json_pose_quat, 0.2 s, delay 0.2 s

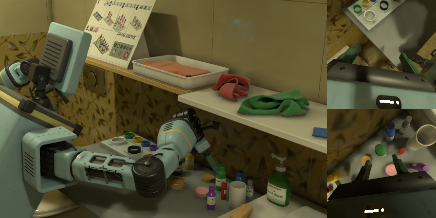R 596 -454 110, 45 -21 -87, -42 -91 0, 60. L 354 257 206, 35 -51 -79, -82 -58 0, 110. Base. Camera -514 -1551 832, 60 74 -31, 78 -63 0
{"right": {"position": [0.596, -0.454, 0.110], "rotation": [0.056, 0.944, -0.205, 0.253], "gripper": 0.060}, "left": {"position": [0.354, 0.257, 0.206], "rotation": [0.152, 0.840, -0.434, 0.290], "gripper": 0.110}, "base": [0.000, 0.000, 0.000]}

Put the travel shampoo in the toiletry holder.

{"right": {"position": [0.604, -0.457, 0.100], "rotation": [0.056, 0.944, -0.205, 0.254], "gripper": 0.057}}
